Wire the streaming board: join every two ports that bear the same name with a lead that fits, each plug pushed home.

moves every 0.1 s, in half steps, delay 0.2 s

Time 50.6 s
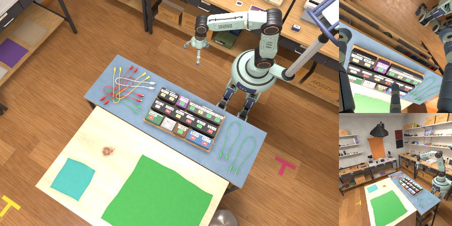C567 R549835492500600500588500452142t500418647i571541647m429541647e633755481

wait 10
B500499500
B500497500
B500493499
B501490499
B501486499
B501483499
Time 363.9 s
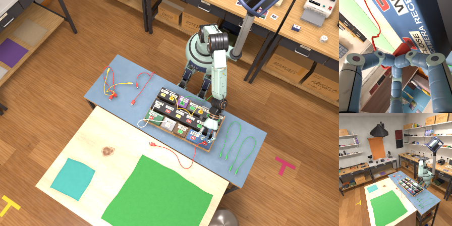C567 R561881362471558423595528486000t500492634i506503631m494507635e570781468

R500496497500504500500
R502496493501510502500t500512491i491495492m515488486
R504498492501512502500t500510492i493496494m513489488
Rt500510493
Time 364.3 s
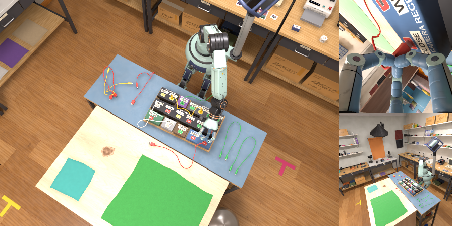C567 R561881362471558424595528485000t500492634i506503631m494507635e570781468

R500502500
R498506501
R500508500i492496494
R500510500
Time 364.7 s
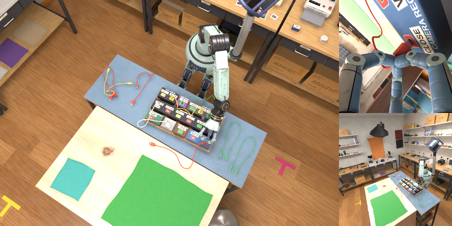C567 R561881361467558426594528480000t500493634i506503631m494507635e571782467

R501512502t500511492
R500516500t500512491i490495492m515488486
R500518500t500513490i489494491m516487485
R500520500m517487484
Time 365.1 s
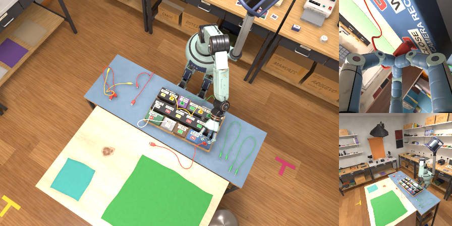C567 R561882361466558426594528480000t500492634i506503631m494507635e571783466

R500524500
R500524500
R500522500502500499500i489494491
hold
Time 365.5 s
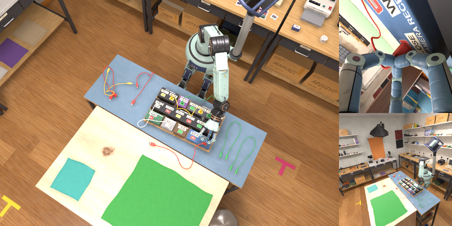C567 R561883361466558426594528480000t500492634i506503631m494507635e572784465

hold
R499510498
R499500498m517488485
R500498500t500509493i493496494m511491489
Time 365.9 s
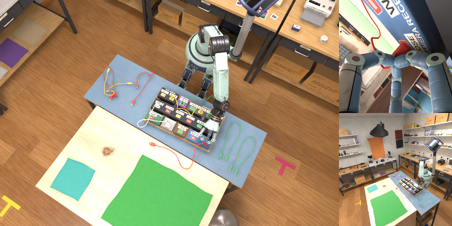C567 R561884362466558425594528479000t500492634i506503631m493506635e572784465

R501496502t500501496i499500498m503495494
R502494503t500489500i510506502m490503498
R502490506t500487500i511507502m488503498
R504486512t500489500m488504499
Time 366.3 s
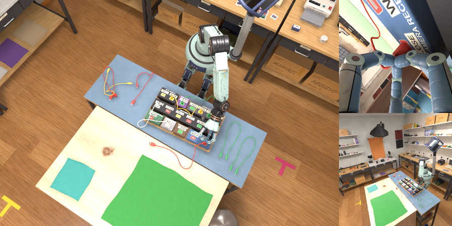C567 R561883362467559426594528480001t500491633i507503630m493507634e571784466

R508480517t500496499m495502500
R511468524t500500499
R515456532t500501500
R515440545
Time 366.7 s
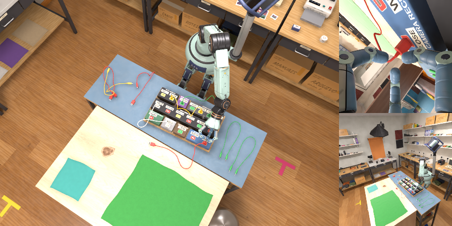C567 R562879365467558426594528480024t500479633i517510633m482510632e572781468

R510428555
R506430569503500500500
R501438576506500501500
R499442554
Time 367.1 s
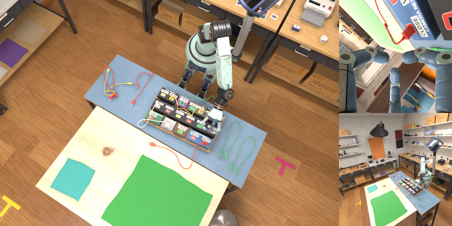C567 R565866375467558426594528480024t500480633i517510633m482510632e572771479

R500444526497500500500
R501466507
hold
hold
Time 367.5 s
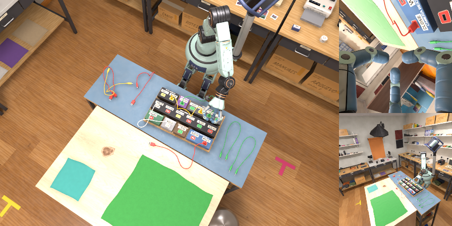C567 R565854385467558426594528480024t500480633i517510633m482510632e570762494

hold
hold
B500505500
B501512500
B502520500
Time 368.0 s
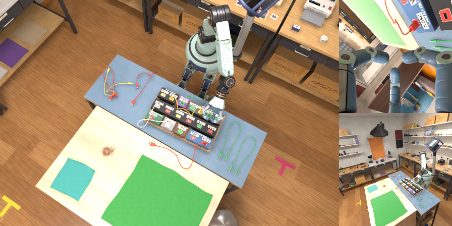C567 R565854385467558426594528480024t500480633i517510633m482510632e569761495

B503526500
B504530500
B503530500
B503527500
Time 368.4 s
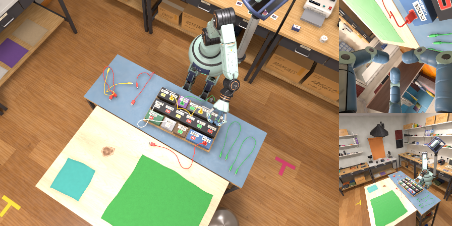C567 R572854380467558426594528480024t500480633i517510633m482510632e575761490

B502521500
B501512500
hold
hold
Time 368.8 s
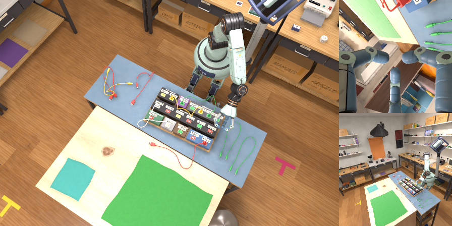C567 R581854373467559426594528480024t500480633i517510633m482510632e585761483

hold
R500500500
hold
hold
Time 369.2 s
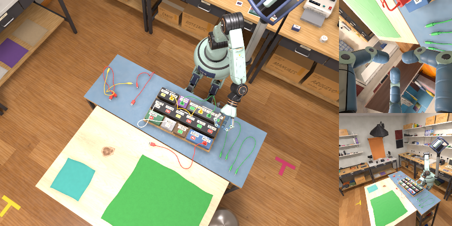C567 R581854373467558426594528480024t500480633i517510633m482510632e585761483

hold
R487488503501502504500
R471480505504504512500
R448486502510508520500
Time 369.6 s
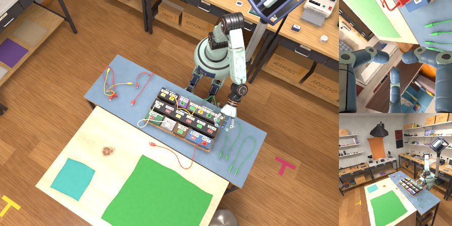C567 R581854373467558426594528480024t500480633i517510633m482510632e585761483

R429500494517512525500
R417512489521514524500
R413520487524514521500
R410526486526516520500
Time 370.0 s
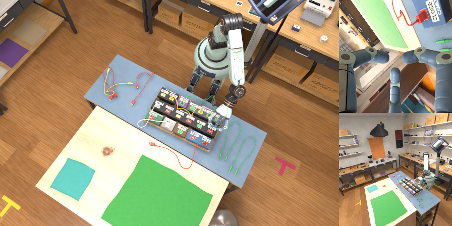C567 R568852373453559434587544477024t500480633i517510633m482510632e584762482

R410528486526516517500
R409532485530516515500
R408534483530516512500
R405538483529514508500
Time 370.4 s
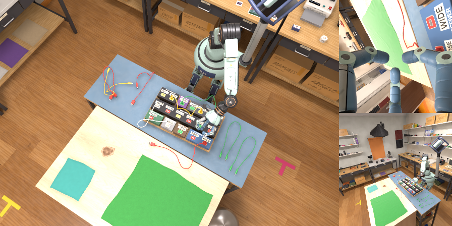C567 R548857371439563453578559479024t500480633i517510633m482510632e582767472

R405538483529514505500
R406540484527512502500
R408542483526512500500
R406544484525510496500
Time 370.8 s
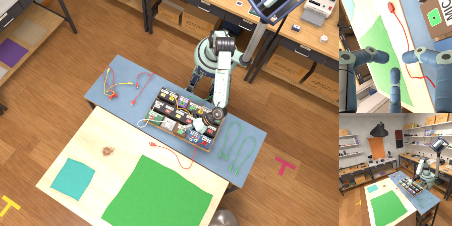C567 R530864368432568472573566484024t500480633i517510633m482510632e577778459

R409546485522508493500
R409548485518506491500
R409550485515504490500
R412556485513502487500
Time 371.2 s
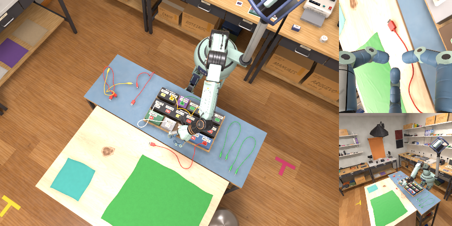C567 R508876365434575493575566492024t500480633i517510633m482510632e568793448

R419558487510500487500
R440550491505498491500
R461542495503498495500
R483522498
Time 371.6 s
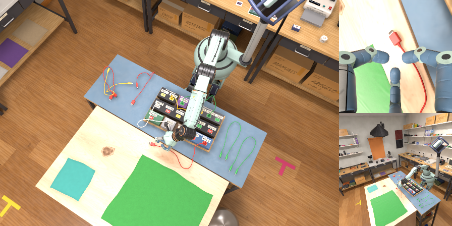C567 R492886362441580501580559496024t500480633i517510633m482510632e557814441

hold
hold
hold
R499500498
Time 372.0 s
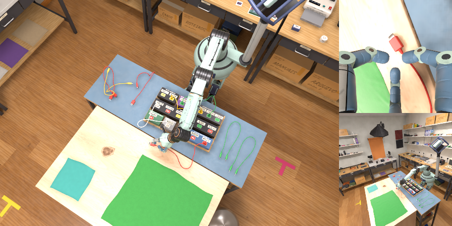C567 R487892362443582502582557498024t500480633i517510633m482510632e553823439

hold
R493510501500502500500
R480528500500506500500
R476542501500508500500
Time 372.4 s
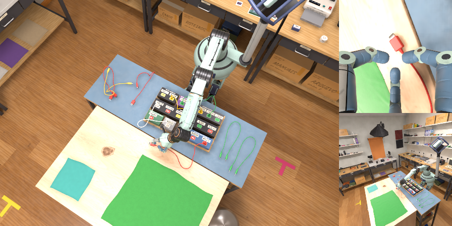C567 R487892361442582502582558498024t500480633i517510633m482510632e553823439

R478548502500506500500
R486540501
R496526501500502500500
R500514500
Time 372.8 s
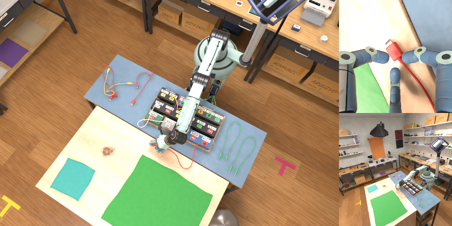C567 R482901362443582504582557494024t500480633i517510633m482510632e551834438

hold
Rt500505500i496499500m504500501
hold
Rt500505500i495500500m504500501
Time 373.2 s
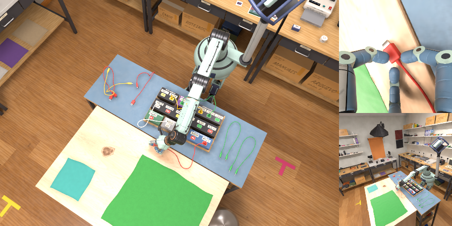C567 R482902362443582504582557493022t500480633i517508632m483508631e551837438

Rt500504500i495500501m505500501
Rt500502500i495500501m505500501
Rt500499500i500502500m505499500
Rm505499500
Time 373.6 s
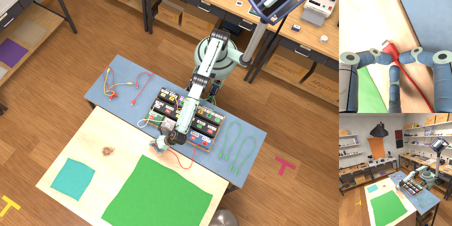C567 R482902362443582504582557493015t500486633i515506632m486506632e551837438

Rt500504498i494498496m505499496
R497508500
R497500500t500504498m503500497
R499490498i494498498
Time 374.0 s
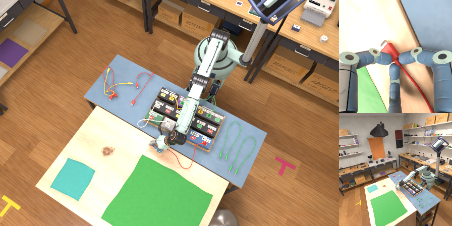C567 R482902362443582505582557493011t500486632i514506632m490504632e551838438

R499478498
R502470499t500501500i496499499m503499499
R500464500t500502499i496498498m504498498
R500464500t500503499i495498497m505498497
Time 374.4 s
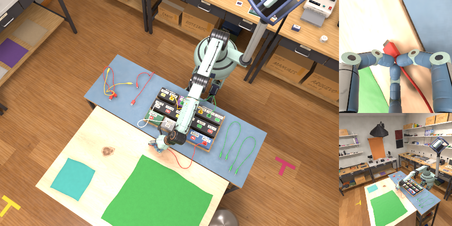C567 R482899362443582505582557493005t500489630i510505631m491504630e551836438

R500476500
hold
Rt500503499i493497496m507498496
Ri492497495m508497495
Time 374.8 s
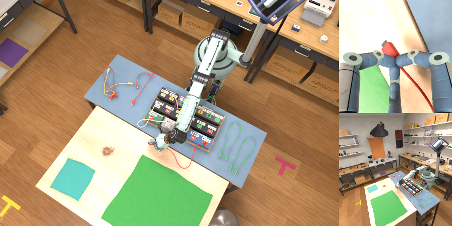C567 R482893362443582505582557494003t500491630i509504631m492503631e551833438

R501494502499500498500t500504498i491496494m509496494
R508464507492502493500
R514432512486506488500
R522426518479510483500t500504498i490495493m510496493
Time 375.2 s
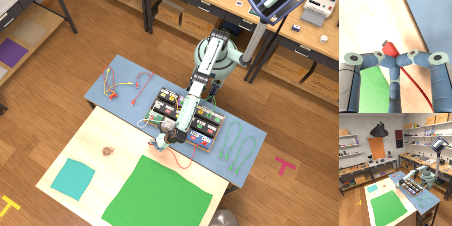C567 R482892362444583504582556493002t500492629i509504631m492503631e551832438

R527442522474514480500t500505497i489495492m512495492
R530454522473516478500t500506497i487494491m513494491
R531462524474518480500t500507496i486494490m514494490
R531468524474518480500i486493489
